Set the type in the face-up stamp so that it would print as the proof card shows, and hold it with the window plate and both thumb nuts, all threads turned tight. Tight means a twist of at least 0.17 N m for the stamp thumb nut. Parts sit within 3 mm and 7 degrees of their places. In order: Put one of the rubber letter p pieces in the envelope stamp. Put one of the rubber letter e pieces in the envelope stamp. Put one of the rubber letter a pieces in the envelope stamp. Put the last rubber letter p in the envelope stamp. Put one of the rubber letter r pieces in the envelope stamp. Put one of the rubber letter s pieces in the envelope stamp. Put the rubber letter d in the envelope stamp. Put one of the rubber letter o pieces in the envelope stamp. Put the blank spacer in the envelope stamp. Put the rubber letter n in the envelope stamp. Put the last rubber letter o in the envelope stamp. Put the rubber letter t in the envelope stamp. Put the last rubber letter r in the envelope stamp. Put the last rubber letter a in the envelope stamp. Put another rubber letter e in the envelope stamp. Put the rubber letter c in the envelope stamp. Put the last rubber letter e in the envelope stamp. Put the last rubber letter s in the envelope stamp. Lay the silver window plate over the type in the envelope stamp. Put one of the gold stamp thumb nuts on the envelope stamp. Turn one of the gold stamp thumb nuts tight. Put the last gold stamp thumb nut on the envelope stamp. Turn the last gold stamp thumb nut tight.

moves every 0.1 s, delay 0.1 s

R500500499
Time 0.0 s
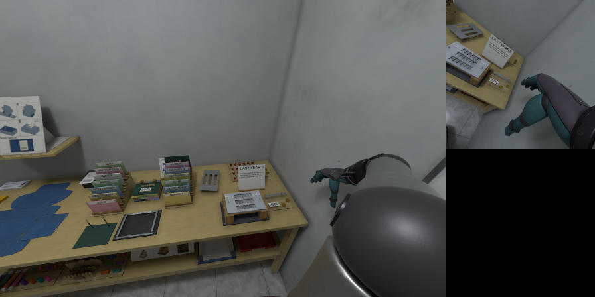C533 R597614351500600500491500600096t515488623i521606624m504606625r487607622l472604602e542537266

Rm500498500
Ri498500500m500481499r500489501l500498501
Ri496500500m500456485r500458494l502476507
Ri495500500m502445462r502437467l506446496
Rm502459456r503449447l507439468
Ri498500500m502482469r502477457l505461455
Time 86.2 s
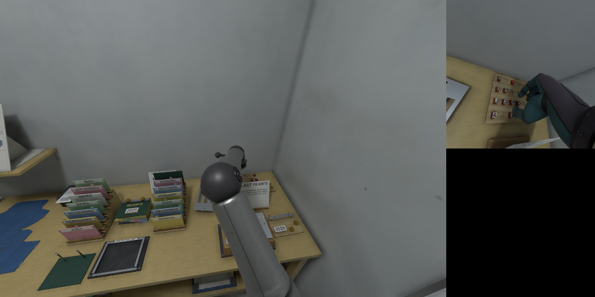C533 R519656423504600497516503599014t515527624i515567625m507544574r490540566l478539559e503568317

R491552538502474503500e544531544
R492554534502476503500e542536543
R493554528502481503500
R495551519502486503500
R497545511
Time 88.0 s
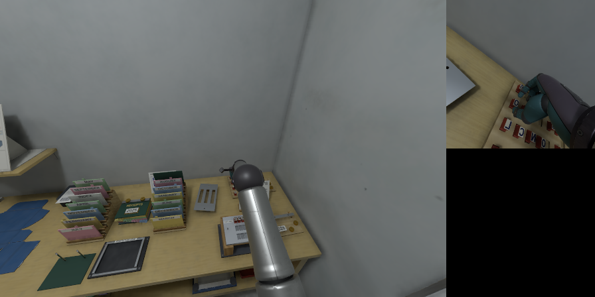C533 R515687437500600500482500598014t515527624i515567625m507544574r490540566l478539559e521587336

R501508499
R501506499i500495500
Rt500503500
Ri500495499
Rt501508498i502490497m500500497r500500497l501500498
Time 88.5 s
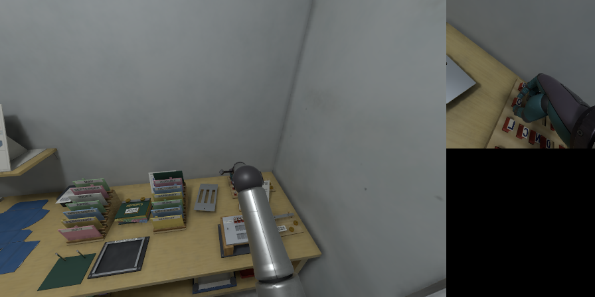C533 R515690437500600500483500599007t515531624i515562626m507544574r490540566l478539559e521589337

Rt501513496i502486495
Rm500500497r500500497l501501497
Rt501513496i502487496m500500497r500500497
R501497499m500500497r500500497l500500498
R501486499m500500497r500500497l500500498
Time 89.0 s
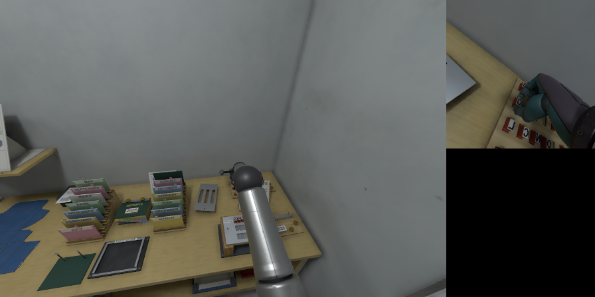C533 R515690437500600500483500599005t515532624i516560625m507544570r490540562l479540556e521589337

R501473498m500500497r500500497l500500498
R502458494t501511497i502489496m500500497l500501498
R503449487t501510497m500500497r500501498l500501498
R506442476t501509498i501491497m500500497r500501498l500501498
R507440466
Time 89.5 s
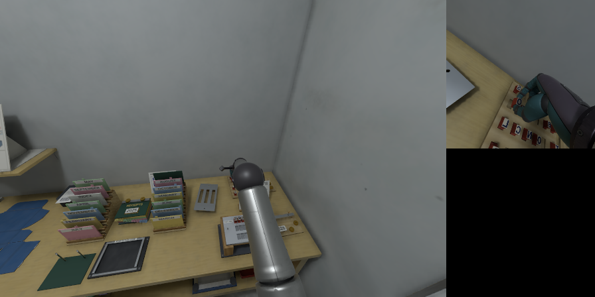C533 R515678436500600500483500599005t515532624i516560625m507544565r490541558l479541552e521579331

R509438459t501510497m500501498r499501499l500501499
R510439455t501509497e501448454
R511441451i501492498r499501499
R512445447t501508498r500502499
R512451442t501510498i502490497
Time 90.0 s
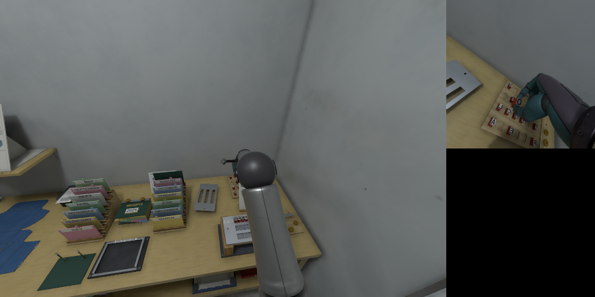C533 R519654420500600500483500599006t515532624i516560625m507545563r490542556l478542551e522558314

R514458437500501500500
R515470432t501508498i502491497
R515481429t501506498i501493498
R516493427t500504499i500495499m500500501r500500501
R516503426499500500500i500496499m500499502r500499502l501499501
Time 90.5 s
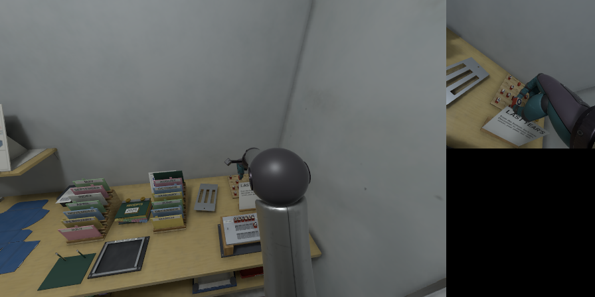C533 R524641396500600501484499599006t515531624i516560625m507545563r490543556l478542551e528543291

R515512426t500504499m500499503l501499502
R515520427499501500500t500503499i500497499m500499503r500499502l501499502
R514528430t501502499i500498499m500500503r500499503l500499502
R514533435m500500503l500499502
R511533446t501505499i501495499
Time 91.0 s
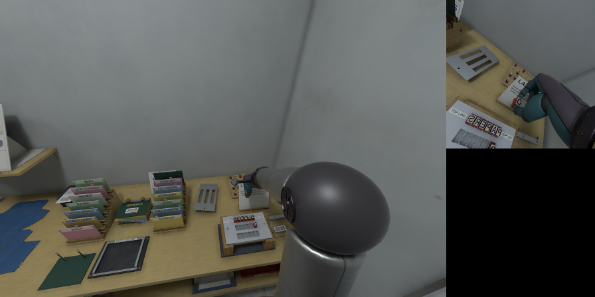C533 R530647369500600500485500599007t515531624i516561625m507544567r490541560l479540554e535538274

R510529457t500509498i501491497m499500500
R508525466t501513496i502487495m500500498r500501498l500501499
R507523471i502488496m500500497l501501498
R505522476t501513496i502488496m500500497r500501497e507501504
R504522483499500500500t501513496i502487496m500500497r500501497l500501498
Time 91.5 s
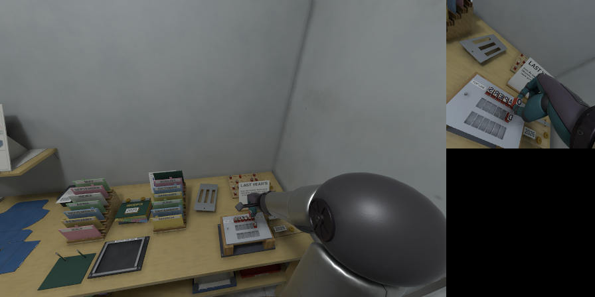C533 R533658354500600500485500599005t516532624i516560625m507544566r490542559l479541553e540538272

R503522488m500501498
R502518493
hold
Rt501512497i502488496m500500499l500500499
Rt501511497i502489496
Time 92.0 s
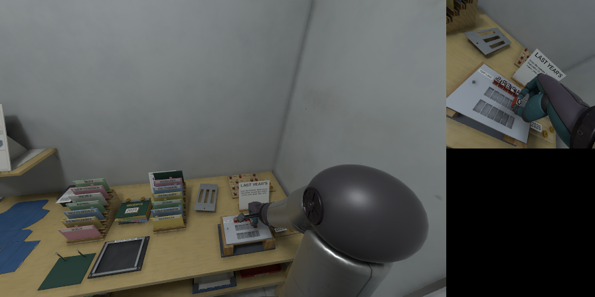C533 R534665350500600499485501599005t515532624i516560625m507545563r490543556l478542552e539538276

R501500499t501510497
Ri502491497
Rt501509498
Rt501510497
Rt501511497i501489497
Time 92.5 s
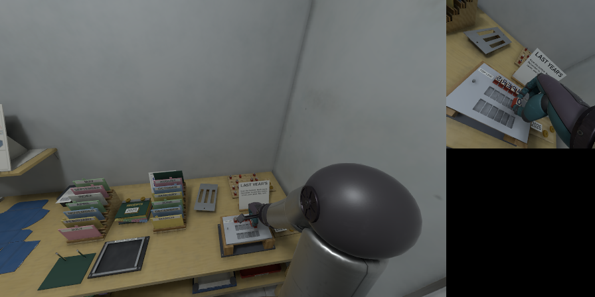C533 R534665350500600499485501599006t515532624i516560625m507545563r490543556l478542551e539538277

Ri501490497
hold
Rt501509498i501491497
Rt501507498i501492497
R500502499501501500500i501493498
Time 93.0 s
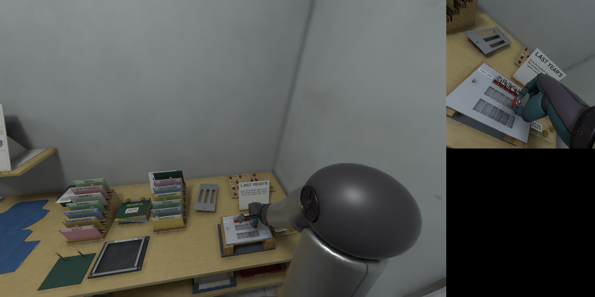C533 R534665350500600499485501599006t515532624i516560625m507545563r490543556l478542551e539538277

R500506500502502500500t501506498i501494498m500500501l501500501
R501510500502503499500t501508498i501493498
R501511500502503499500t501509498i501491498
R502510500t501511497i501489497
R502508500
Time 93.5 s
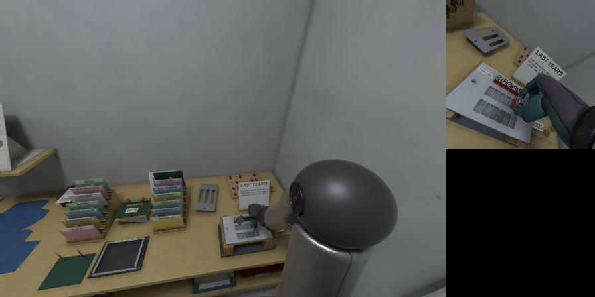C533 R534668350500600501488499599006t516532624i516561626m507545563r490543556l478542551e535539281

R501507500t501509498i502491497m500500499l500500499
R501506500t500506499i501493498
R500506499t500504499i501495498m500500501r500500501l500500501e492503509
R501505499t500503499i500497499m500500503r500499502l501499502e491503508
Rt500503499i500498499m500499504r500499503l501499503
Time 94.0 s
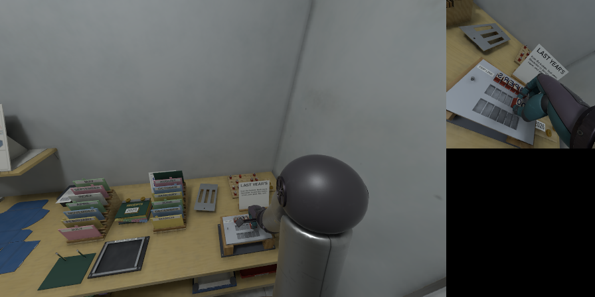C533 R534670350501600502488498599006t515531624i516560625m507545563r490543557l478542551e532541284

R501502499m499499504r500499503l501499503
R501501499t501507498i501494498
Rt501509498i501491498m500501499r499500499l500500499
Rt501512497i501489497m500501498r499501497
Rt501513496i502487496m500500497
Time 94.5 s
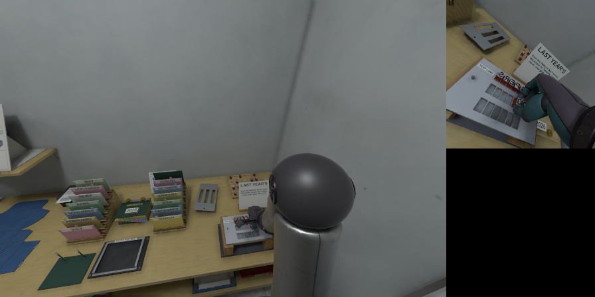C533 R535671350501600502488498599005t515532624i516560625m506544566r490542559l479540554e531541285

Rt501511496i502489496m500500497r500501498l500501498
Rt501508497i501491497m500501498r500501498
Rt501506498i501494498
Rt500503499i500497499m500500501r500499500
Rt500501500i500501500m500499501r500499501l500499501
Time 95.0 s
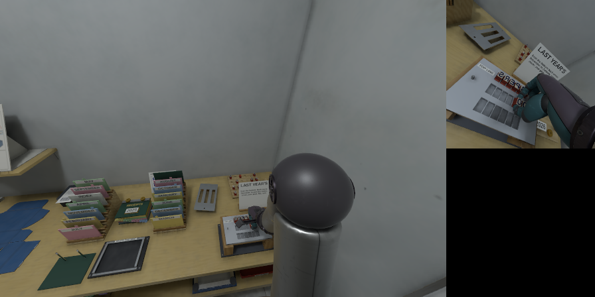C533 R535671350501600502488498599006t515532624i516560625m506545563r490543556l478541551e531541285

Rt500498500i500502500
Rt500496500i500504500
hold
Rt500498500i500504500m500500501r500500501l501500501
Rm500499503r500499504l501499503
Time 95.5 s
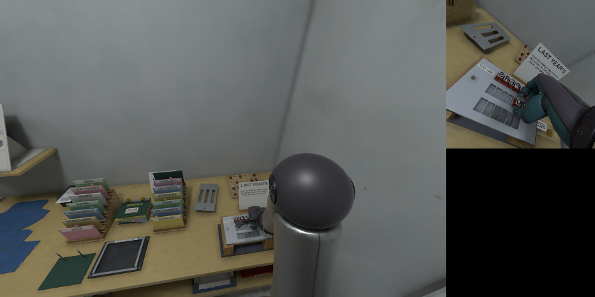C533 R535671350501600502488498599012t515528624i516564625m506544564r490542557l478540552e531541285

Rr500500502l501499502
R500492500i499503500m500500502r500500502l500500502
R500480500m500500502r500500501
R500473503
R501474506m500500502r500500502l501500501
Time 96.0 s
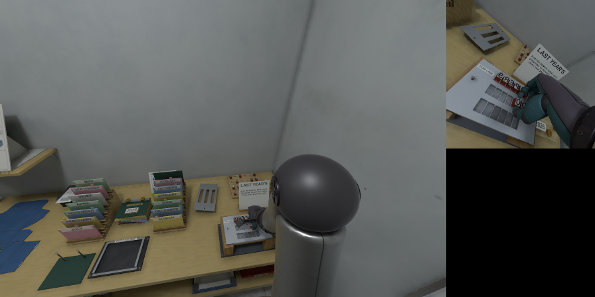C533 R534668350500600502488498599013t515527624i515567625m507543568r490542561l478540555e534539280

R501479510i500499500m500500502r500499503l501499502
R501483512500499500500m500499503l501499503
R500485513m500499503r500499503
R501484513m500500502r500500502l500500502
R501484514m500500502r500500502
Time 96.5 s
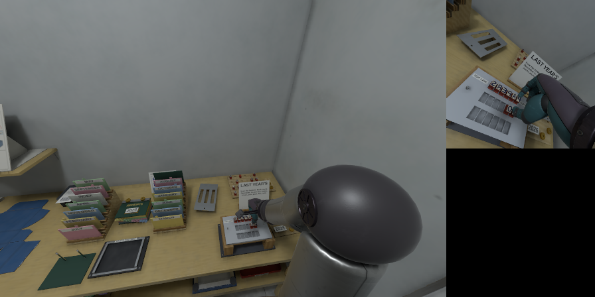C533 R534661354500600502487499599012t515527624i515567625m507542572r490540565l479539558e539538275

R501482520500500501500m500501502
R500480527500500501500
R500478533
R500476541500500501500
R500473551500500501500
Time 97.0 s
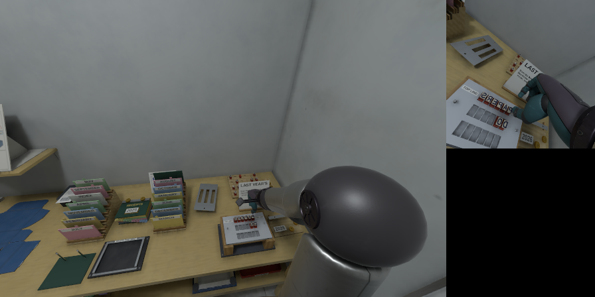C533 R534654364499600502487498599013t515527624i515567625m507543574r490540566l479539559e536538276

R500473560500499502500
R500476567
R500482571500499502500
R499489573501499503500
R499496574501499503500
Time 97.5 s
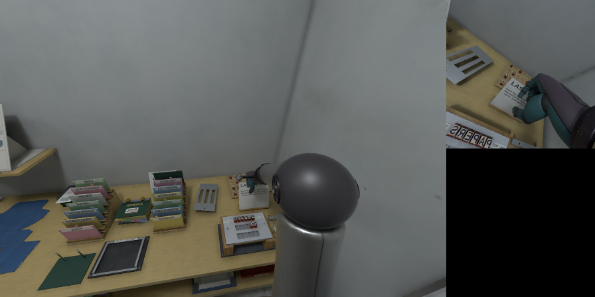C533 R533645388497600501486498599013t515527624i515567625m507543574r490540566l479539559e531543291

R499503574501498503500
R499510573501498503500
R500517572501498503500
R499525569501499503500
R499532566
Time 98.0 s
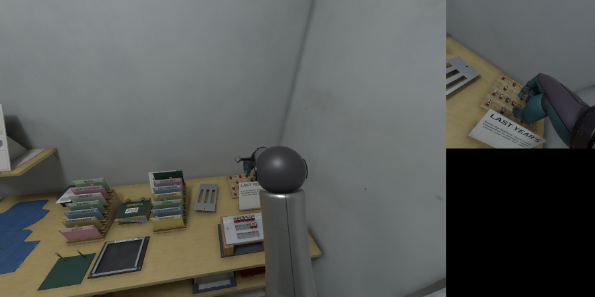C533 R532647416494600501483498599013t515527624i515567625m507543574r490540566l479539559e530557314

R499539563501500502500
R500545560
R500549557
R499551554501500501500
R500552548
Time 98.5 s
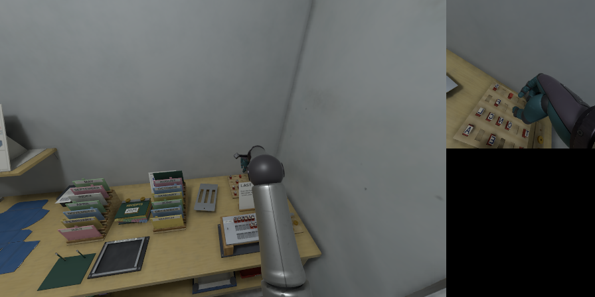C533 R531663440492600501483498599013t515527624i515567625m507543574r490540566l479539559e531580334

R500552538501499501500
R500548526
R500541514
R500529506
R500517502
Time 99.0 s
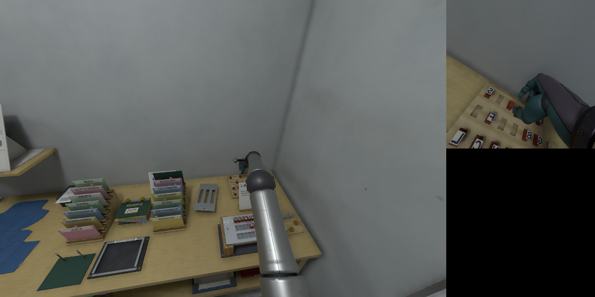C533 R530682452491600501482497598013t515527624i515567625m507543574r490540566l479539559e534601343

hold
hold
hold
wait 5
R500499498
hold
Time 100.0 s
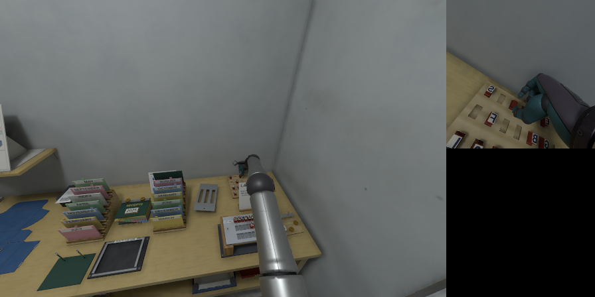C533 R530685453491600502482497598013t515527624i515567625m507543574r490540566l479539559e534602343

hold
hold
R500505498
R500511498
R500514498
R501513499t500503500i500496500
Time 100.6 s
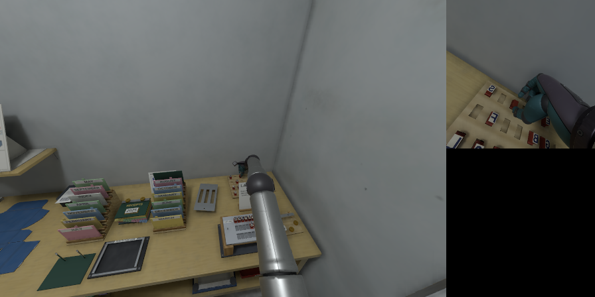C533 R530687453491600502482497598013t515527624i515567625m507543574r490540566l479539559e534603344

R501509499
R501506499i500496500
Rt500503500i501497500
Ri500498500
Ri500496499
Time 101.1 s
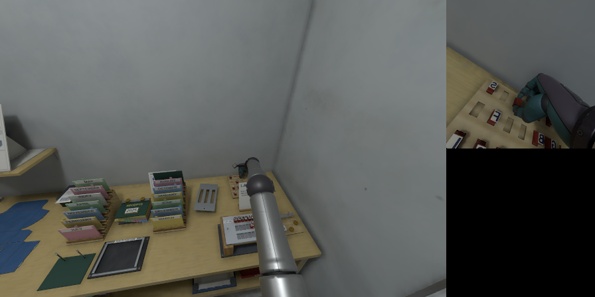C533 R530690453491600502482497598007t515531624i516562625m507543574r490540566l479539559e534605344

Rt500507498i501491497m500500498r500500497l500500498
Rt501512496i502487495m500500497l501500497
Ri502488496m500500497r500500497
R500497499t501512496m500500497r500500497l501501497
R500487499m500500497r500500497
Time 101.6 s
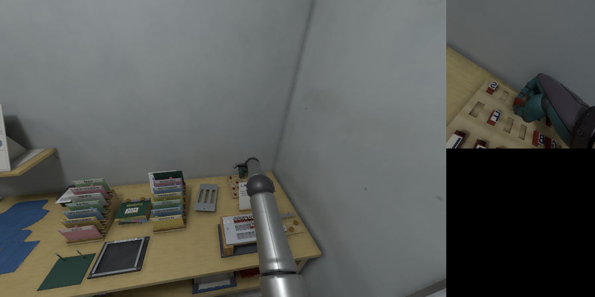C533 R530690453491600502482497598005t515532623i516560624m507543571r490540563l479539556e534605344

R500474498t501512497m500500497r500500497l500500498
R501460493m500500497r500500497l500500498e493472492
R500450485
R500445472m500500497r500501497l500501498
R499444461
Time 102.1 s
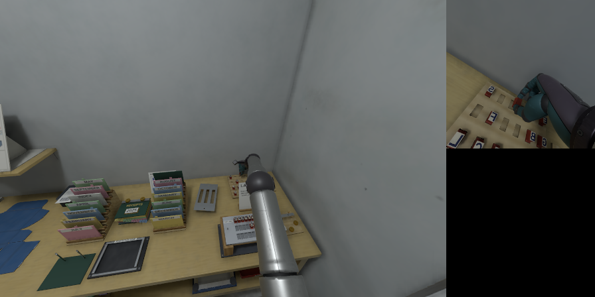C533 R530679451491600502482497598005t515532624i516560625m507543566r490540559l479540553e532593340

R500444452
R499445448m500501498r499501499l500501499
R498448445
R498451442
R498456438r500502499
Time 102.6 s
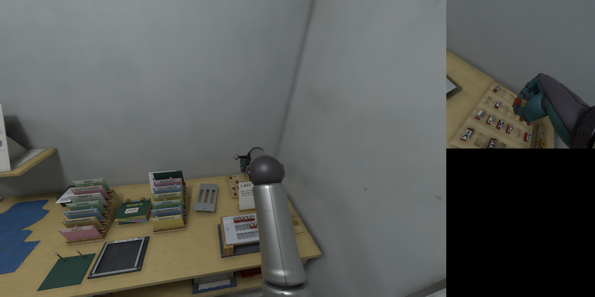C533 R530658433491600502482496598005t515532624i516560625m507544563r490542556l478541551e532567324

R499460435
R498467431499501500500e497455442
R498474429e498459440
R498483426e500464440
R499491425499501500500e504469441
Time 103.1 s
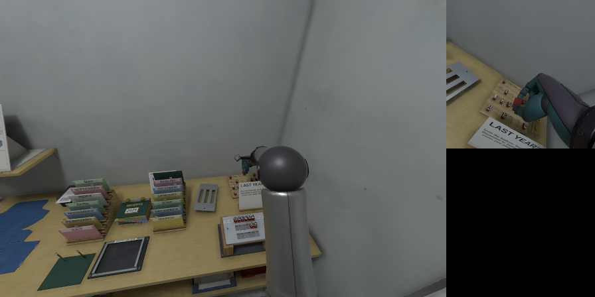C533 R529644408491600502483496599005t515532624i516560625m507544563r490543556l478542551e532548302

R500499424e507474443
R499506425e509478446
R500514426e510483450
R500521427500501500500
R500528429
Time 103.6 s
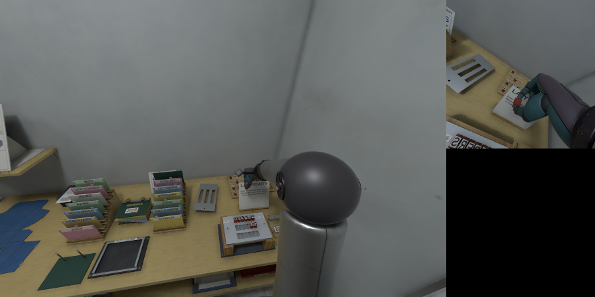C533 R530645380491600502484496599005t515532624i516560625m507544563r490543556l478542551e536540282

R500532432
R501533438
R501532445499500500500
R501531454
R500531466
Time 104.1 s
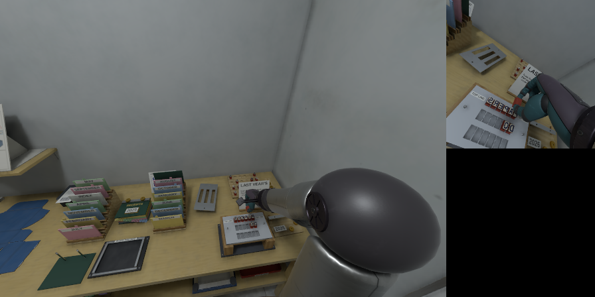C533 R530656356490600502485496599005t515532624i516560625m507544563r490543556l478542551e540538273

R501528479
R501520489
hold
hold
hold
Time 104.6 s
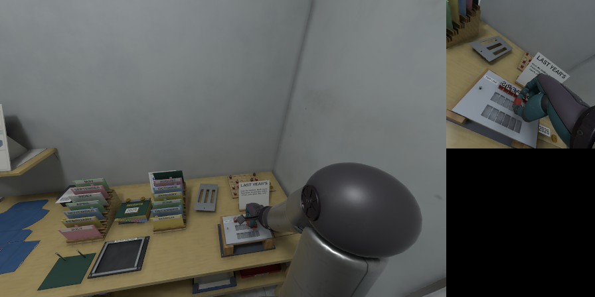C533 R530665349490600502485496599005t515532624i516560625m507544563r490543556l478542551e539539277

hold
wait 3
R501504500499500499500
R501508500498501499500
R501511500
R500511500
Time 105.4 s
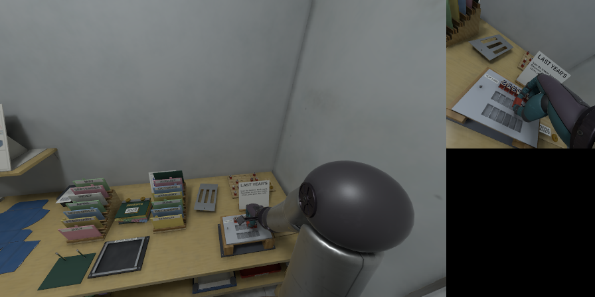C533 R530666349491600501485498599005t515532624i516560625m507544563r490543556l478542551e539539280

R500509500
R501508499
R501507499
R501506499
R500505499
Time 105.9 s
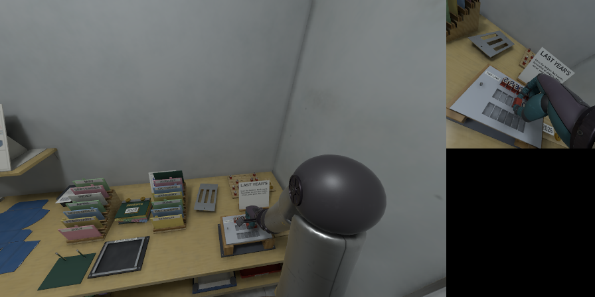C533 R530670349491600500486499599005t515532624i516560625m507544563r490543556l478542551e537540284

R500504499
hold
hold
hold
hold
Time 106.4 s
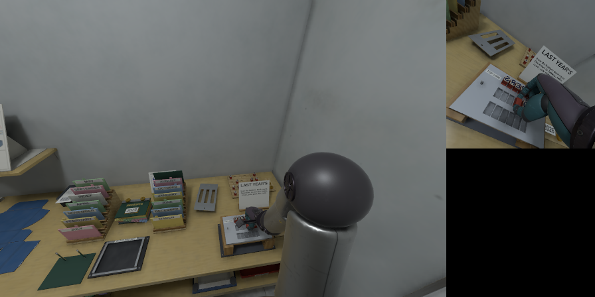C533 R530671349492600500486499599005t515532624i516560625m507544563r490543556l478542551e537541286

Rt501506498i501494498
Rt500499500i500499500
Rt500498500i500502500
Rt500497500i500503500
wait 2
R501493499t500499500i500501500m500499503r500499502l500499501
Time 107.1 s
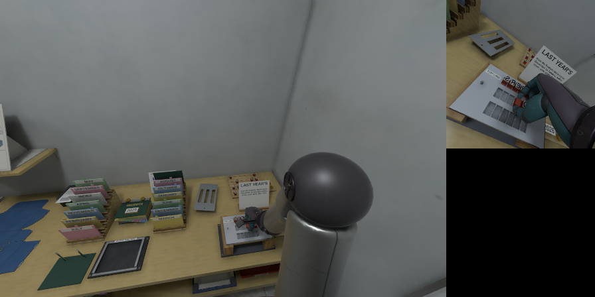C533 R530671349492600500486499599010t515529624i516563625m507544563r490543556l478542551e537541286

R500481500i500501500
R500472503t500499500i500502500m500499505l500499501
R501469508m499500505r500497504l501499505
R502470514t500499501m499500505r500497504l501499505
R502472518500500499500m499500505r500499506l501499503
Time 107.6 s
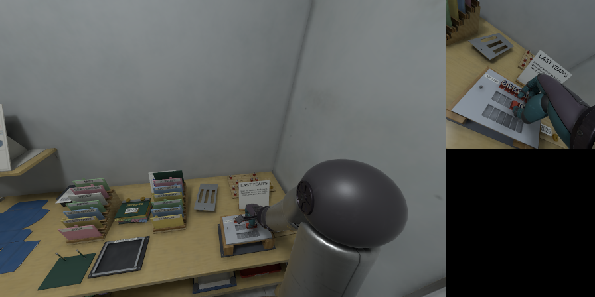C533 R530664350491600500486499599011t515528624i516566625m506543569r490541560l478540555e540538276

R502473524t500499500m500500502r500500504l500500502
R502472531i499500501m500500502r500501503l500500502
R502471537499500499500m500501502r500500502
R502469544l501500502
R502468552498500498500r500500501
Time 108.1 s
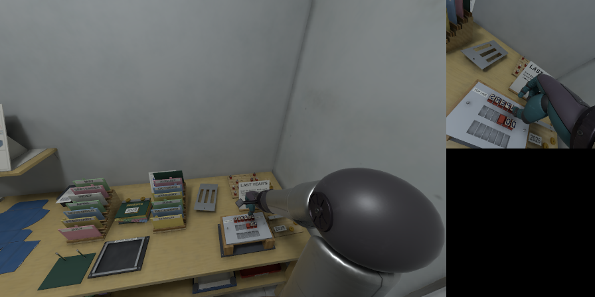C533 R530653361492600500485499599013t515527624i515567626m506543573r490540565l478539558e539538275

R503468560498500498500
R503471567498499498500
R504478570497499497500
R504486573497499497500
R504496574497499496500
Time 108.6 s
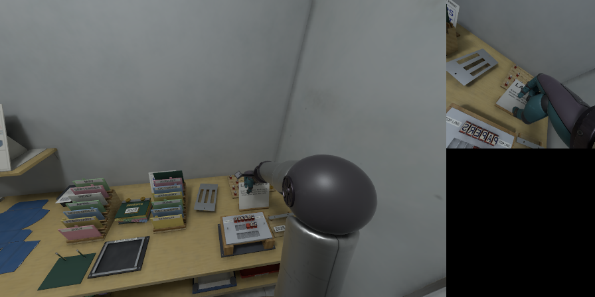C533 R530643385495600496484503599013t515527624i515567626m506544574r490540566l479539559e534542289

R504505574497499496500
R505517570497499497500
R505528566497499497500
R507541557
R507552548499499498500
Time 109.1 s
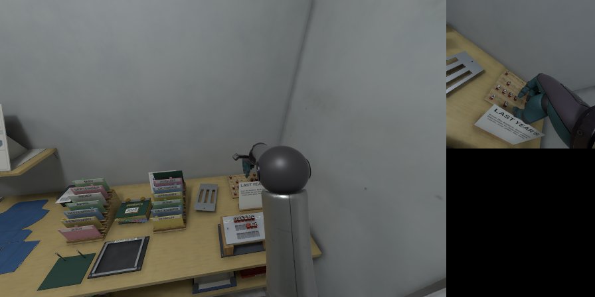C533 R532647413500600491483509598013t515527624i515567626m506544574r490540566l479539559e531556314

R507561538
R508566530500500499500e503548544
R507565522500500499500
R506561516
R504551509
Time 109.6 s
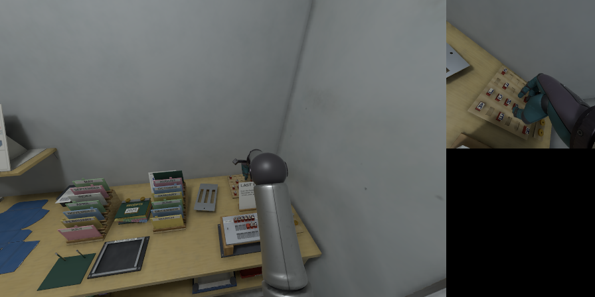C533 R534670426502599490482511598013t515527624i515567626m506544574r490540566l479539559e532574330

R502542505
R501529501
R501517500
R501507500500500500500
hold
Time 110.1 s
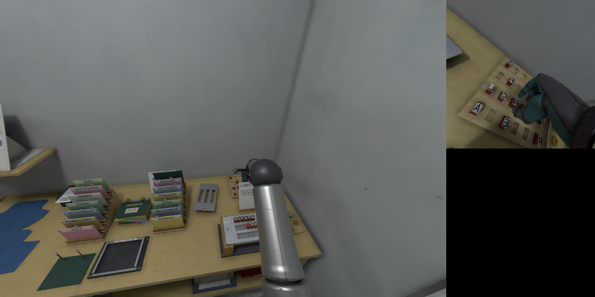C533 R535684428502599490482510598013t515527624i515567626m506544574r490540566l479539559e533580334

hold
hold
hold
R500504499
R500508500
R500511500
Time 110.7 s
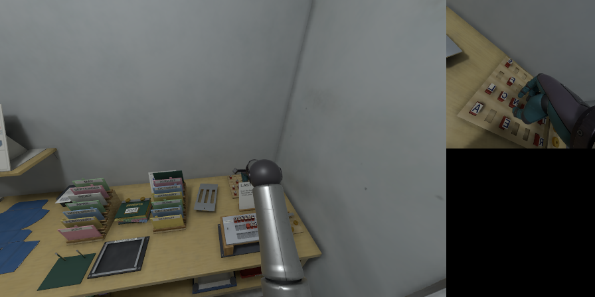C533 R534685429502599490482511598013t515527624i515567626m506544574r490540566l479539559e533581335

R501511500t500504501i501494500
R501508500
R501505500t500504500
R500503499t500504499i500496499
Ri500499499
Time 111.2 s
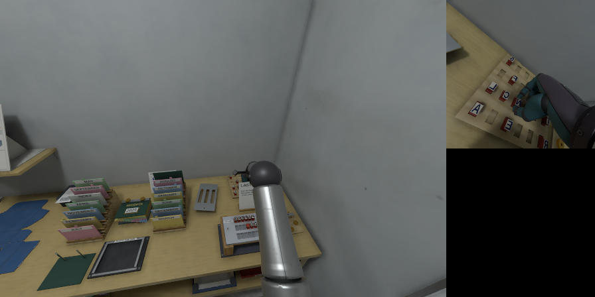C533 R534689429502599490482511598007t515530625i516561626m506544574r490540566l479539559e533583336

R500501499
Rt500503500
Rt500502500
Rt501507498i501493498m500500499r500500499l500500499
R501498499t501511497i501489497m500500497r500500497l500500497
